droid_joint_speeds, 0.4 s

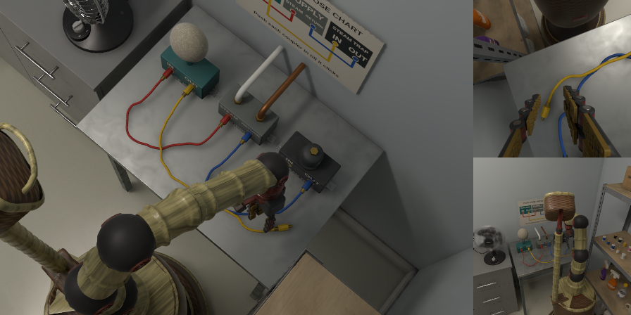R joints 9 -4 24 106 -11 62 7, 444 -112 930, -15 -16 -98, 16 97 -18, 39. Torso joints 54. Camera 88 -275 2681, 23 18 -96, 73 -69 5

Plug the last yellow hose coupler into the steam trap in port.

[0.37, 0.01, 0.03, -0.05, 0.39, -0.22, 0.60, 0.70, 0.000]
